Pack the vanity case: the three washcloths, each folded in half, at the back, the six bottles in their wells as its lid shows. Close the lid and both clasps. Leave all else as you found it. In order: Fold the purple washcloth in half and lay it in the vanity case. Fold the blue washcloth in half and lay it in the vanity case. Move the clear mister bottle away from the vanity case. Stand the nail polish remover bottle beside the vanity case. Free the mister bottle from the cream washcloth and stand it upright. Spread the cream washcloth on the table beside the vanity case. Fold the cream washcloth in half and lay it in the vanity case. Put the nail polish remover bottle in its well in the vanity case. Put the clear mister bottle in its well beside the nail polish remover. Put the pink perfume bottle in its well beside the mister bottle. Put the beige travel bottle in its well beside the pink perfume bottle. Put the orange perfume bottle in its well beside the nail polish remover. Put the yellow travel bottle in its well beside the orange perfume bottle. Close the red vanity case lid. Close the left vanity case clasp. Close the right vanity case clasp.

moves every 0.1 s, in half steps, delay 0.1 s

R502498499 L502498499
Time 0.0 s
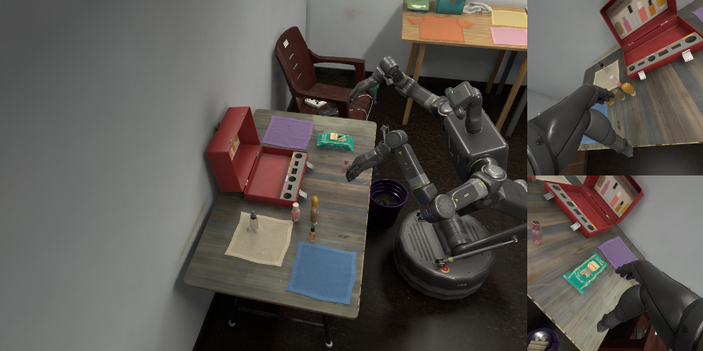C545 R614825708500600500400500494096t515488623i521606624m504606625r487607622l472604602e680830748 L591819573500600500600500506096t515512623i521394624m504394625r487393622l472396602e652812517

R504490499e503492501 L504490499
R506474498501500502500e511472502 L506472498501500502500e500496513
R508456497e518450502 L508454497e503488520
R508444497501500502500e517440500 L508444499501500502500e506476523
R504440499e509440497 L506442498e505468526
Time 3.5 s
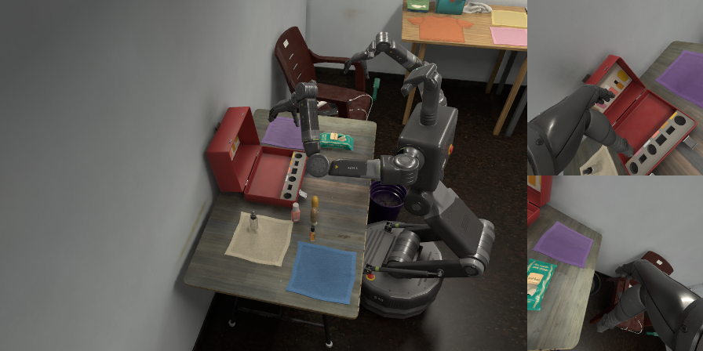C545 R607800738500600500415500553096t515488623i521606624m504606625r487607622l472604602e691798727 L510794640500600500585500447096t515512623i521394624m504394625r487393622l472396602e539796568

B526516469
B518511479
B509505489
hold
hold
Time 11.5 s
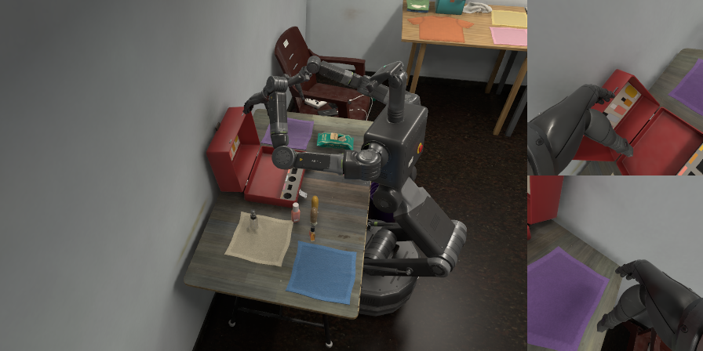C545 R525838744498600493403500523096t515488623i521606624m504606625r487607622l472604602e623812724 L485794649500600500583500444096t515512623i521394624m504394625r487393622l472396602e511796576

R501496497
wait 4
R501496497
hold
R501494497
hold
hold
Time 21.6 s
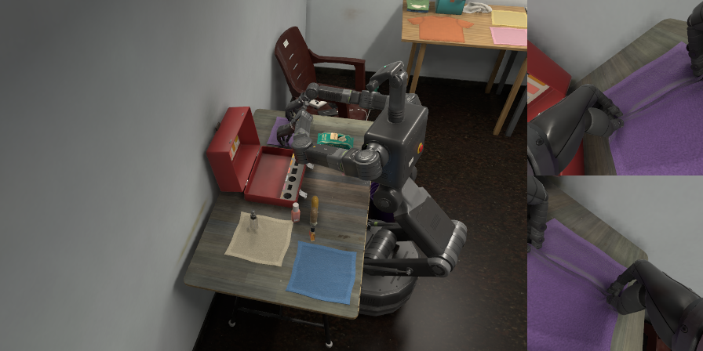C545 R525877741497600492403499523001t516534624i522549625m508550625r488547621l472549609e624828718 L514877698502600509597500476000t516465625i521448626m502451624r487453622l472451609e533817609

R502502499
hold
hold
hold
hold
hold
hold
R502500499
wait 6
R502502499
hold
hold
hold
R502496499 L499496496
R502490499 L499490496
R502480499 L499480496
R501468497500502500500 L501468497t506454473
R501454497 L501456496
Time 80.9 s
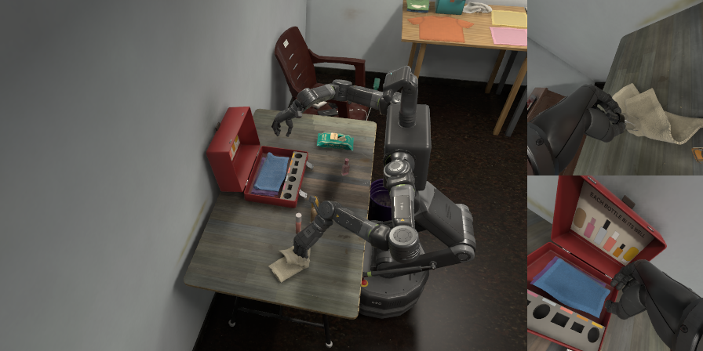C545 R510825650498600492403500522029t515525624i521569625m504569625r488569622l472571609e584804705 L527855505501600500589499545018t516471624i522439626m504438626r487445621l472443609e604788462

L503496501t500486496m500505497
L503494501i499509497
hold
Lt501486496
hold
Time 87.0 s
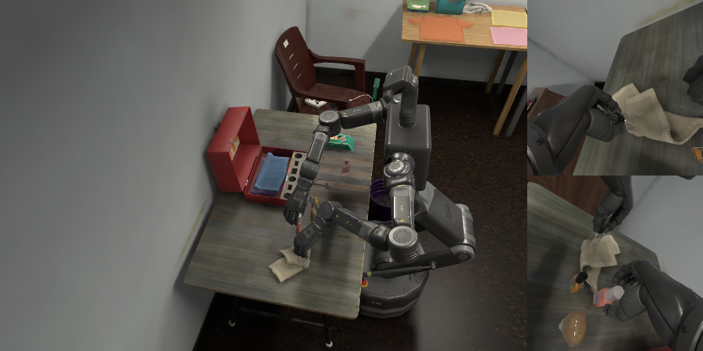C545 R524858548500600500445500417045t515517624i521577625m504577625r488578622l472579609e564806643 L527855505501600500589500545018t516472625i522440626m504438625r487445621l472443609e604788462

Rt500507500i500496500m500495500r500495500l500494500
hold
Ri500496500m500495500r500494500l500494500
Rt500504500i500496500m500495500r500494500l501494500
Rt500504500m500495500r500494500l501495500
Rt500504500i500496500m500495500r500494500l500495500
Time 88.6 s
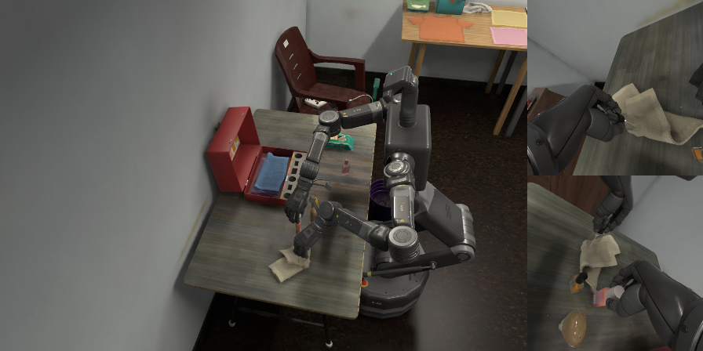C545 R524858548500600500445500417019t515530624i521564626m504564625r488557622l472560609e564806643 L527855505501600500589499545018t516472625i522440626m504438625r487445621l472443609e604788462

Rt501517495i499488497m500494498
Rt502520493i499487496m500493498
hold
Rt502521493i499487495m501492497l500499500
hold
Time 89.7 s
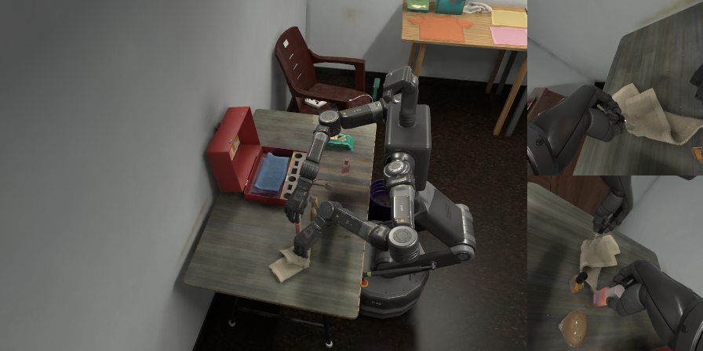C545 R524858548500600500445500417017t515532624i521563625m504564625r488558622l472560609e564806643 L527855505501600500589499545018t516472625i522440626m504438625r487445621l472443609e604788462

hold
hold
L503500501t501486496i499509497
L503502501t501484496
Lt501482495i499511496m500506498
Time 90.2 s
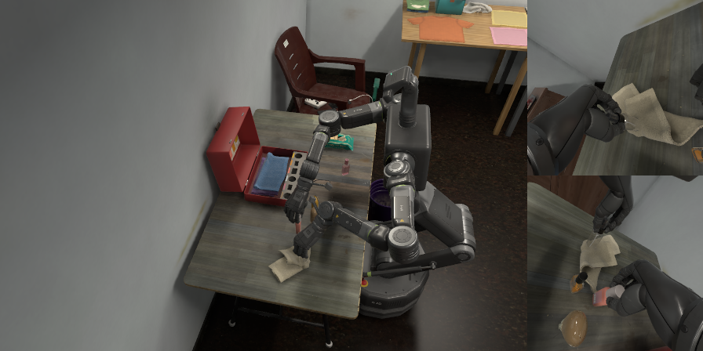C545 R524858548500600500445500417017t515532624i521563625m504564625r488558622l472560609e564806643 L527855505501600500589500545018t516472625i521440626m504438625r487445621l472443609e604788462

hold
hold
hold
Rt501520493i499487496
hold
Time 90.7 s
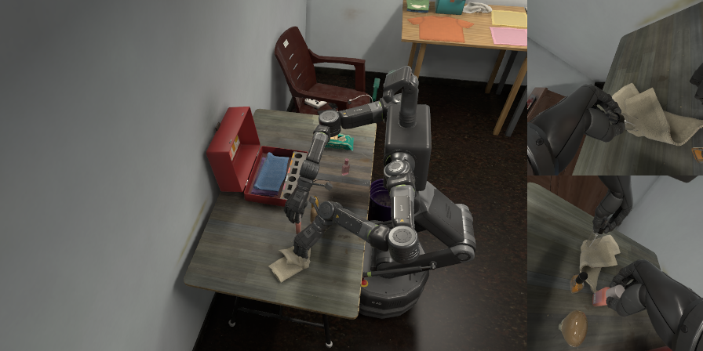C545 R524858548500600500445500417017t515532624i521563625m504564625r488558622l472560609e564806643 L527856505501600500589500545017t515471625i521440626m504438626r487445621l472443609e604788462

hold
hold
hold
R501496504 L501502502
R500494506
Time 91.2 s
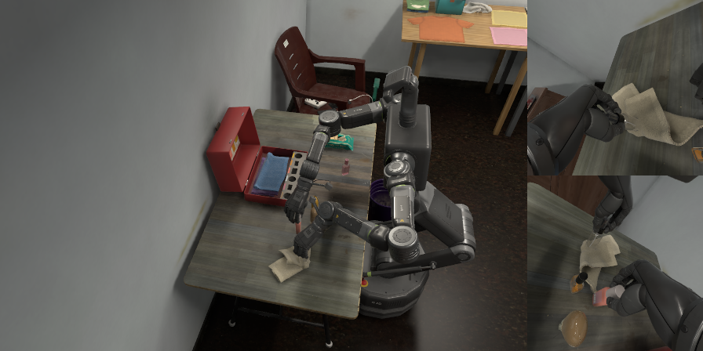C545 R524858548500600500445500417017t515531624i521563625m504564625r488558622l472560609e564806643 L527856505501600500589500545017t515471625i521440626m504438626r487445621l472443609e603788462

R501492508
R501492508
R501492508 Lt502482494m501506497
R501494510
R502496512e498492507
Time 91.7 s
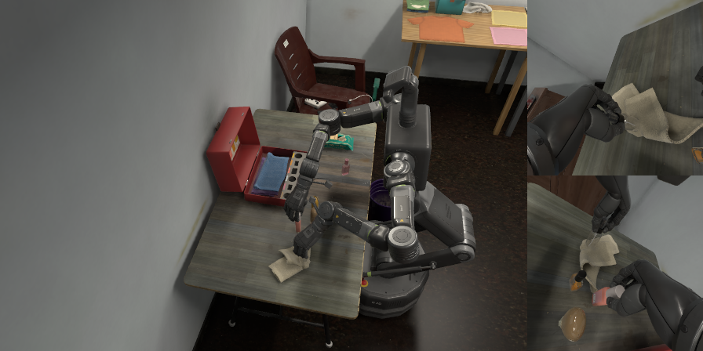C545 R524857549500600500445500417017t515531624i521563625m504564625r488558622l472560609e564805644 L527856505500600500589500545017t515471625i521440626m504438626r487445621l472443609e603788462

R500498513
R500498513
R500498513
R500496513
R500498513
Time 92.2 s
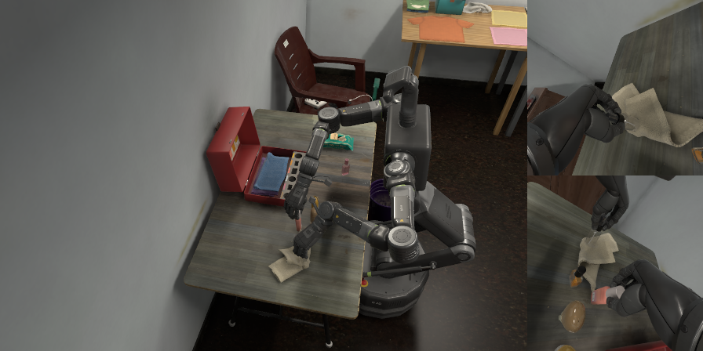C545 R524857552500600500445500417017t515531624i521563625m504564625r488558622l472560609e563804647 L527856505500600500589500545017t516471624i521440626m505438625r487445621l472443609e603788462

R501498515i500487496m501491496
R503498514
R502498512
R500498513
R500498513
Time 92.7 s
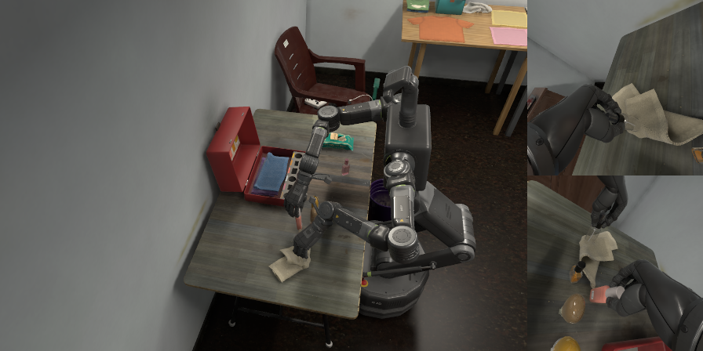C545 R524857555500600500445500417017t515531624i522563625m504564625r488558622l472560609e563804651 L527856505500600500589500545017t516471624i521440626m505438625r487445621l472443609e603788462

R501496515
R503496514 Lt503482495
R502498512
R500498513
R500498513 L502502499
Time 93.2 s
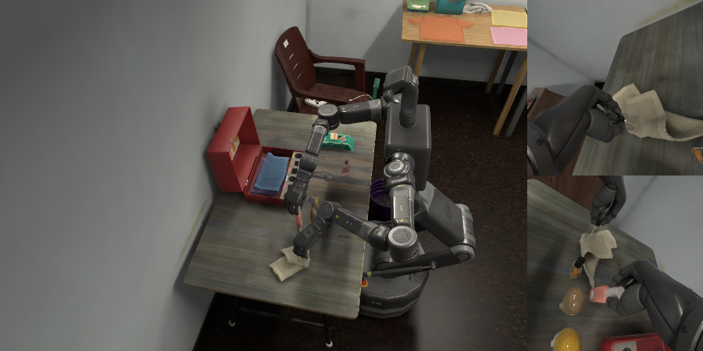C545 R524857558500600500445500417017t515531624i522563625m504564625r488558622l472560609e563805653 L527856505500600500589500545017t516471624i521440626m505438625r487445621l472443609e603788462

R501498515
R503498514
R502498512
R500498513t499520493
R500498513t500523492i499486496m500490496
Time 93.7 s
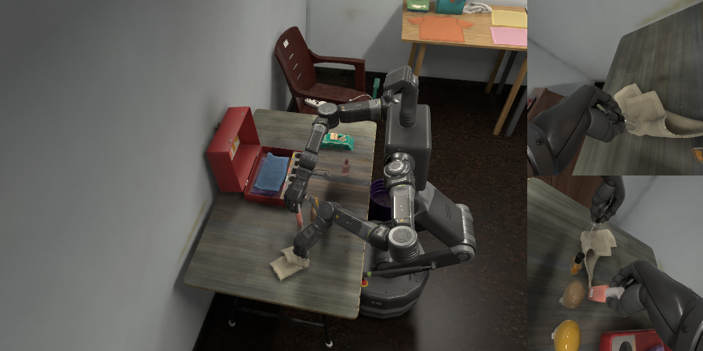C545 R524857561500600499445499417017t516531624i522563625m504564625r488558622l472560609e563805656 L527856505500600500589500545017t517471624i521440626m505438625r487445621l472443609e603788462

R501498510t499520493i499488496m500491496
R502498506
R502498506t500523492i499486496m501490496
Rt501526490i499485495m501489495
Rt502529488i498483494
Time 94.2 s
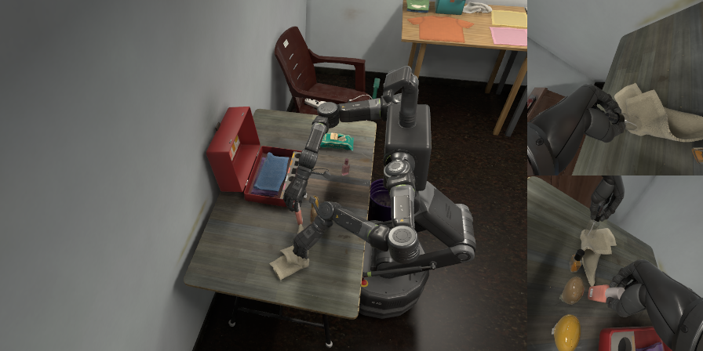C545 R524857563500600499445499417017t515531624i522563625m504564625r488558622l472560609e564805658 L527856505500600500589500545017t517471624i521440626m505438625r487445621l472443609e603788462

Ri498483494m501488495
hold
hold
R501496502 Lt501483495
hold
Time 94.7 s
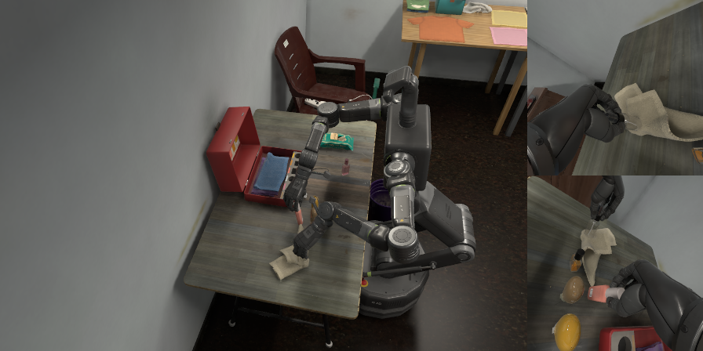C545 R524857563500600499445500417017t515531624i521563625m504564625r488558622l472560609e564805658 L527856505500600500589500545017t517471624i521440626m505438625r487445621l472443609e603788462

R501496504
R501494504
R502492506
R502490506
R501490508
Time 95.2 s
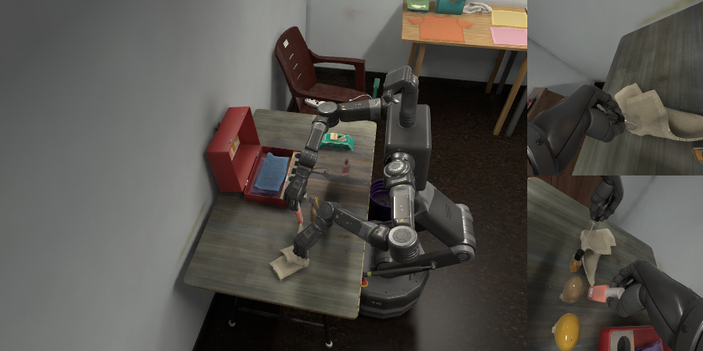C545 R524856563500600499445499417017t515531624i521563625m504564625r488558622l472560609e564804658 L527856505500600500589500545017t517471624i521440626m505438625r487445621l472443609e603788462

R503490508
R503488508
R503488508
R503488508
R503490508t501528489m501488494
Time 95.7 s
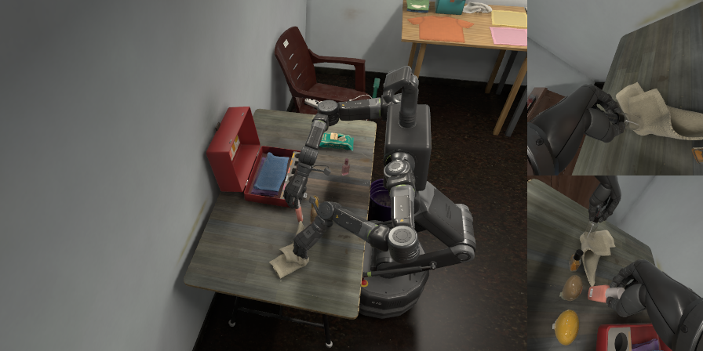C545 R524853565500600499445499417017t515531624i521563625m504564625r488558622l472560609e564803660 L527856505501600500589500545017t517471624i521440626m505438625r487445621l472443609e604788462

R503488508
R503488508e498488501
R503488508e498488501
R503488508e498488501
R503488508 Lt500483495
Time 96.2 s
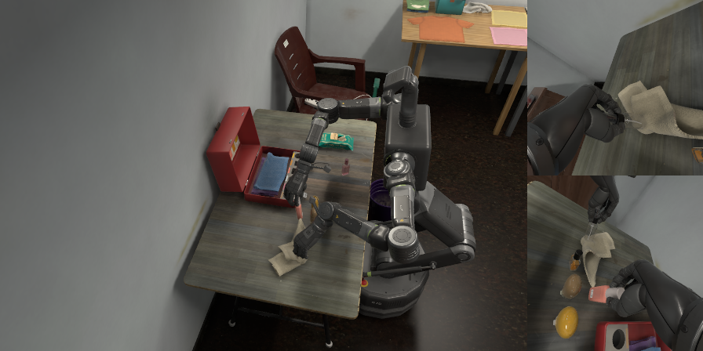C545 R525851566500600500445500417017t515531624i521563625m504564625r488558622l472560609e563801662 L527856505501600500589499545018t517471624i521440626m505438626r487445621l472443609e603788462

R503488508 L503500501t500486496i499509497
R503488508 Lt500487497i499508497
R503488508 L501500502t500488497
R504488505 L501500502i499507498m500506497
R504488505 Lt501487497
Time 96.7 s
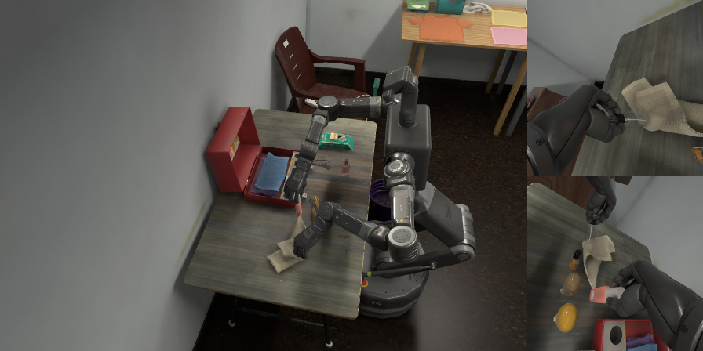C545 R525849568500600500445500417017t515531624i521562625m504564625r488558622l472560609e564800663 L527857505501600500589499545018t515472624i521440625m505438626r487445621l472443609e603788462

R503488508 L503500501
R503488508
R503488508 L503500501
R503490508
R502492506 L502500499
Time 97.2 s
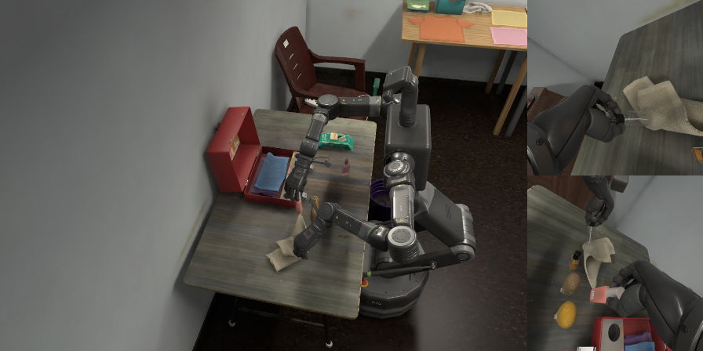C545 R525846569500600500445500417017t515531624i521562625m504564625r488558622l472560609e564798664 L527857505501600500589499545019t515472625i521440626m505437626r487445621l472443609e603788462

L500500500
R503496501 L500500500
L503500501t502486497m500507497
L503500501
L503500501
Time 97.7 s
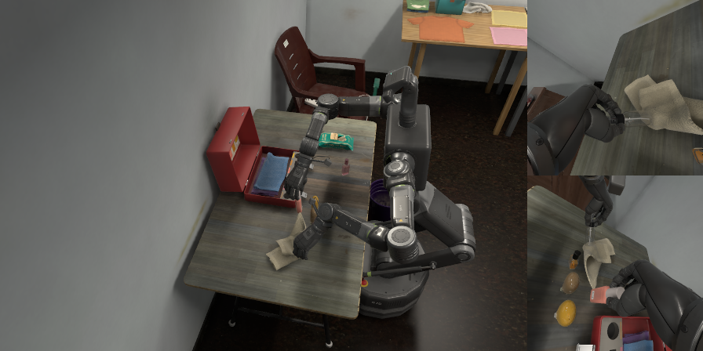C545 R525845569500600500445500417017t515531624i521562625m504564625r488558622l472560609e564798665 L527858505501600500589499545019t516472625i521440626m505437626r487445621l472443609e603788462

Lt501485496
L501500502
L501500502t501484496i500508498
R501496502 L498498501m500508496
R498496501502502499500 L496496501500502500500t502484495i499508497
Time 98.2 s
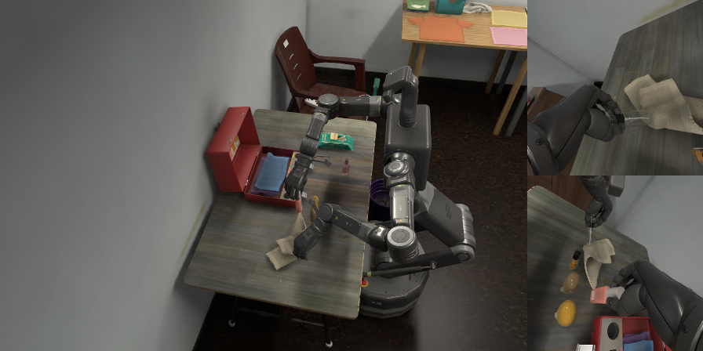C545 R525845569500600500445500417017t515531624i521562625m504564625r488558622l472560609e564798665 L527858505501600500589499545018t516472625i521440626m505437626r487445621l472443609e603789462

R495494498502504499500 L492492501501506502500t502483495
R492492494500504500500 L485488499499506503500
R487490492501506502500 L478484499498508501500
R484488491501508502500 L475480500498510501500i500509497
R484488491500510500500 L475480500500512500500t501482495
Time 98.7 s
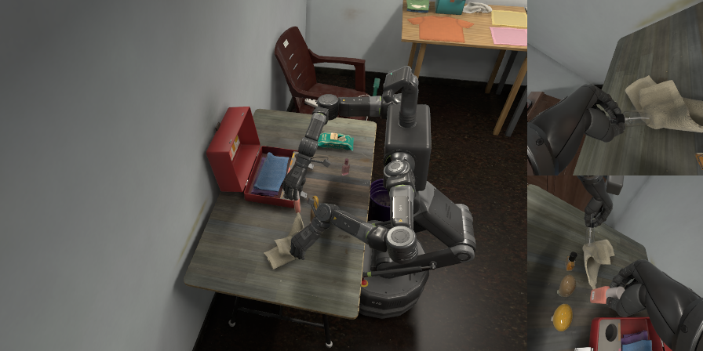C545 R523844568500600500442500418017t515531624i521562625m504564625r488558622l472560609e563797662 L523856505500600500591500541018t516472625i521440625m504438626r487445621l472443609e602789462

R484488491500510500500t500520493i500489496m500490495 L473480501500512500500
R482488489500508500500i500489497 L472480499499512503500
R482490489500508500500 L472482499499512503500
R480492492501510502500m501490496 L472482497500512500500
R480492492501512502500 L470484498500514500500
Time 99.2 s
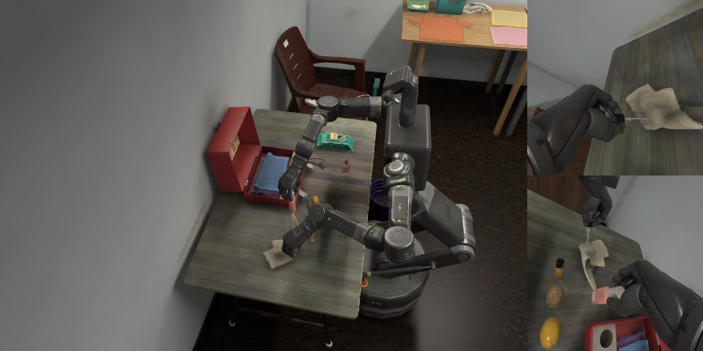C545 R517842565500600501435501424017t514531624i522562625m504564624r488558622l472560609e562795656 L515852504500600500596500529018t516472625i521440625m504438625r487445621l472443609e599790463

R480494492500514500500 L472486497498516501500
R480494492500514500500 L470488498499518503500
R479496495501516502500 L469488496501518502500
R479496495501516502500 L469490496500518500500
R478496493501516502500t502520493 L471490495500516500500
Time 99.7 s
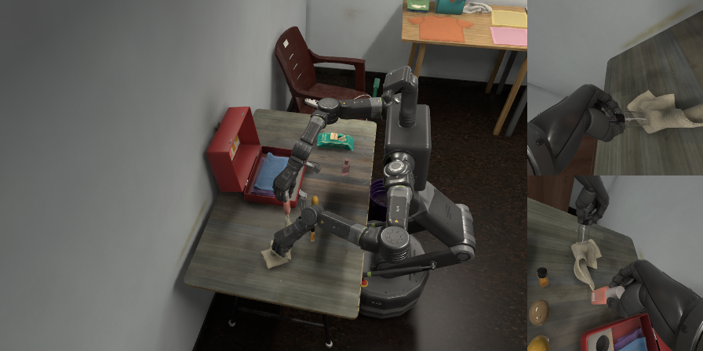C545 R511841562500600501425501433017t514531624i522562625m504564624r488558622l472560609e562794650 L506849503500600500599500514018t516472625i521440625m504438625r487445621l472443609e596791463

R477496493498514501500 L469490496500516500500
R479498495498514501500 L471488495499518503500
R480498496500514500500 L472490497499516503500
R483496495501512502500 L478492497500514500500
R488496496501510502500 L482494498500512500500
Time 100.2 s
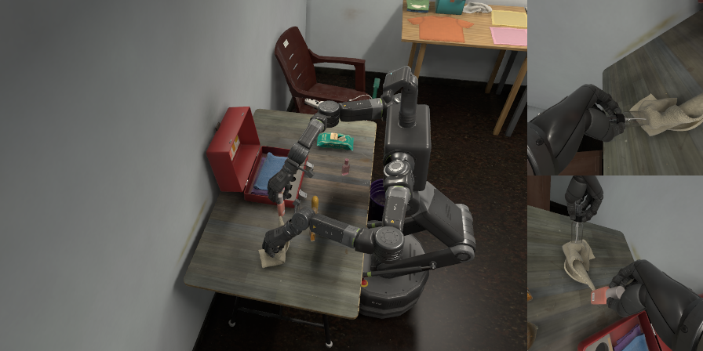C545 R505841560500600500418501443017t514531624i522562625m504564624r488558622l472560609e562794645 L498847501499600500600501500018t517472625i521440625m504438625r487445621l472443609e592792464

R493496498 L489494499
R496496501500504500500 L494494500500504500500
Rt503520494 Lt499482495
R503498501
hold
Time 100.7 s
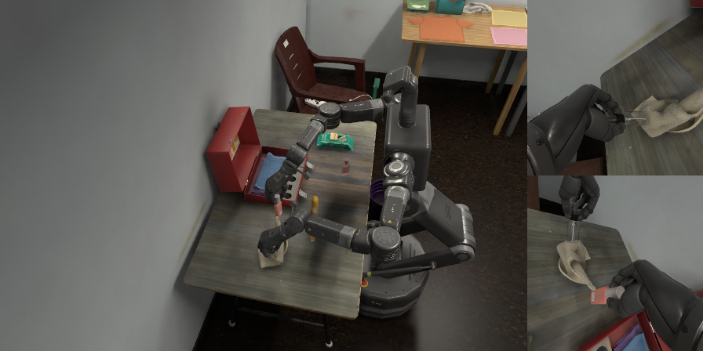C545 R502841560500600500415500448017t514531624i522562625m504564624r488558622l472560609e563794642 L495847501500600500600500494018t516471625i521440625m504438625r487445621l472443609e590793465

hold
hold
L503496503
R504496505 L504496505 B500501500
R503496508 L503496508 B500503500
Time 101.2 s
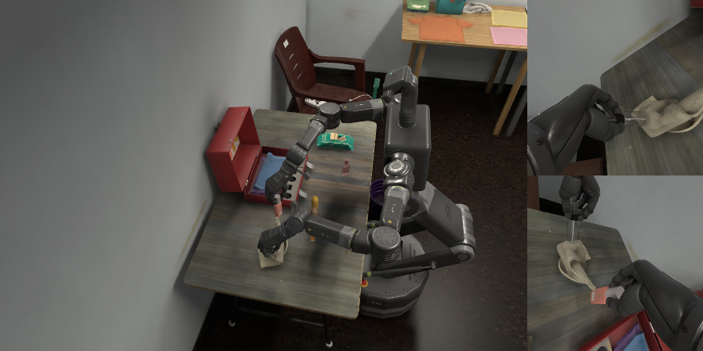C545 R502841560500600500415500448017t515531625i522562625m504564624r488558622l472560609e563794642 L495847501500600500600500494018t516471625i521440625m504438625r487445621l472443609e590793465

R503496509 L503498509 B500504500
R504498511e499494509 L504498511 B500506500
R503498516e498492511 L505498515 B499507500
R504498518 L504496518 B499508500
R507496521 L505496520 B499509500
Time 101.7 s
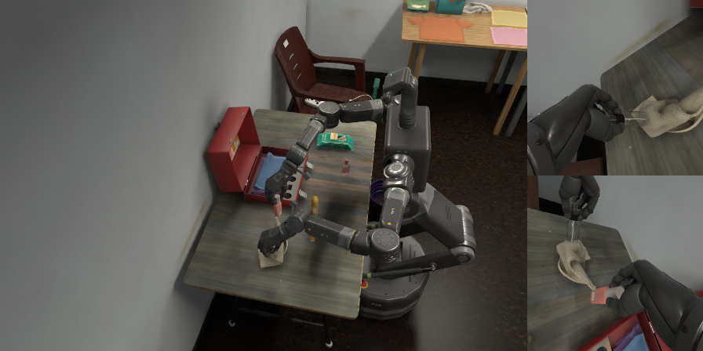C545 R502841560500600501415500448017t515531625i522562625m504564624r488558622l472560609e562793642 L495847501500600500600500494018t516471625i521440625m504438625r487445621l472443609e589794462

R506496523 L505496521 B500510500
R507498525 L506498523 B500511500
R507498525 L507498525 B499512500
R507498527 L507498527 B499514500
R510496528 L510496528 B499514501
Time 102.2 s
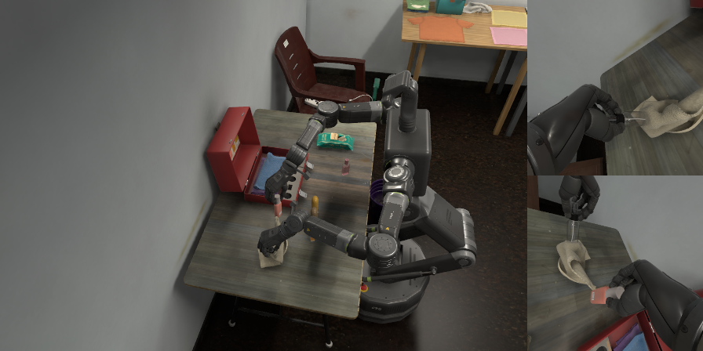C545 R502841560500600500415500448017t515531625i522562625m504564624r488558622l472560609e560793643 L495847501500600500600500494018t516471625i521440625m504438625r487445621l472443609e586794457

R509498531 L509496531 B499515501
R507498533 L507496533 B499515500
R507498533 L507496533 B499516500
R507498533 L507498532 B499516500
R508496535 L507498533 B499517500
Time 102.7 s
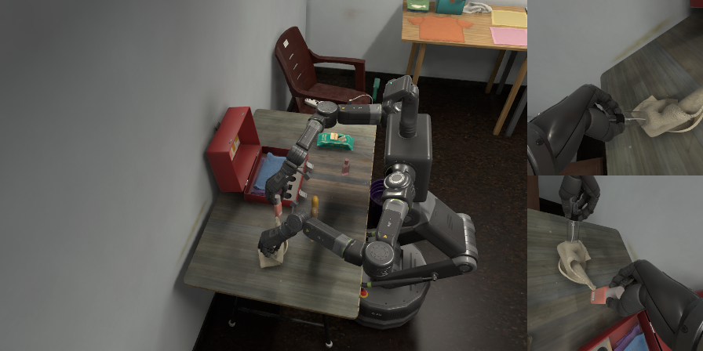C545 R503841559500600500415500447017t515531625i522562625m504564624r488558622l472560609e559794643 L495847501500600500600500494018t516471625i521440625m504438625r487445621l472443609e581796450

R508496535 L508498535 B499517500
R508498535e506494530 L508496535e484498508 B499517500
R508498535 L508496535 B499516500
R508496535 L508496535 B499516500
R508498535 L508498535 B499516501
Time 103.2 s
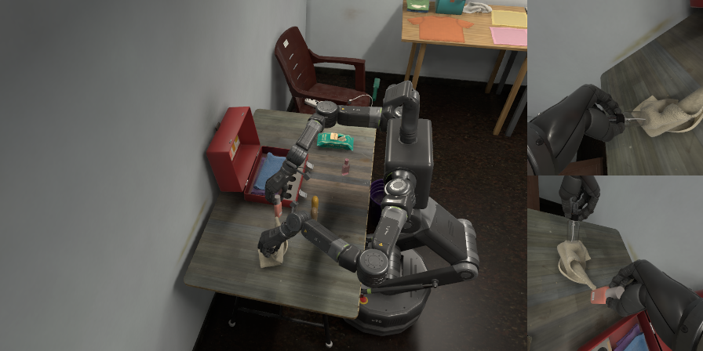C545 R502841559500600500415500447017t515531625i522562625m504564624r488558622l472560609e560793643 L495847501500600500600500494018t516471625i521440625m504438625r487445621l472443609e575796443

R507498532 L507496532 B499516500
R509496531 L506496530 B499516500
R509496531 L507498532 B499515500
R507498532 L509498531 B499514500
R506498530 L508496529 B499513500
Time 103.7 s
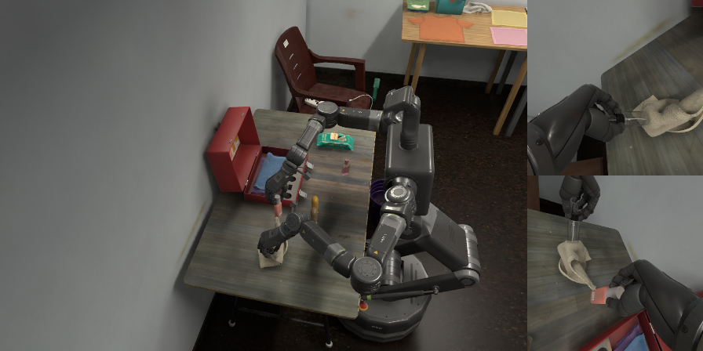C545 R502841559500600500415500447017t515531625i522562625m504564624r488558622l472560609e560793643 L495847500500600500600500494018t516471625i521440625m504438625r487445621l472443609e571798438

R507496527 L507496525 B499513500
R506496523 L506496523 B499512500
R507498521 L505498521 B499511500
R505498520 L505498520t501482494i499508497m500508496 B500509501
R505498520 L505496520 B500508501
